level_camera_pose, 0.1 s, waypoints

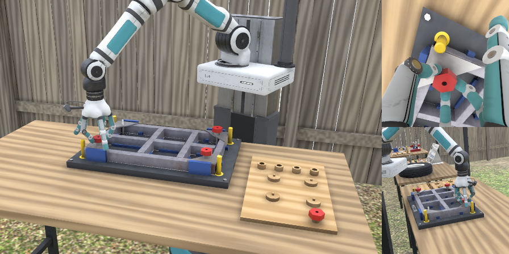R -327 529 1267, 0 100 -1, 70 0 71, 31, tips 0 -24 145, 99 -32 141, 12 18 144, -14 20 145, -96 -31 142. Base. Camera 597, 1 35 94, 100 -2 0
R418632567500600499570500571031t500500500i500500500m500500500r500500500l500500500 B500500500

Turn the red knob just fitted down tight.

R418632567500600500576500565016t500528482i501500500m484481485r514476484
